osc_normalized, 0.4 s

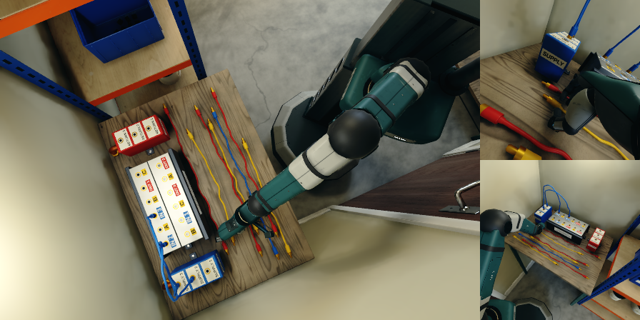R 664 -248 5, 23 14 -96, 74 -67 8, 11, tips 17 28 106, 17 66 108, 6 43 74. Base. Camera 522 -269 1032, -11 -6 -99, -42 91 -1

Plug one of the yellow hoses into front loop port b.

[0.002, 0.001, -0.033, 0.000, 0.000, 0.000, 0.76, 0.000, 0.000, 0.000, 0.000, 0.000, 0.000, 0.000, 0.000, 0.000, 0.000, 0.000, 0.000]
